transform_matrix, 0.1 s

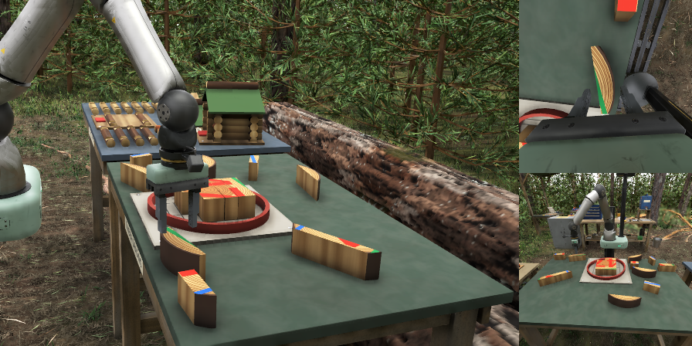R 394 -298 98, 0 0 -100, -97 -23 0, 55. Base. Camera 170 -1289 497, 35 89 -28, 93 -36 4
matrix: 0.229 -0.973 -0.001 0.394 -0.973 -0.229 0.000 -0.298 0.000 0.001 -1.000 0.098; gripper: 0.055
base: 0.000 0.000 0.000

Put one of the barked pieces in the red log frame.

matrix: 0.234 -0.972 -0.001 0.393 -0.972 -0.234 0.000 -0.298 0.000 0.001 -1.000 0.094
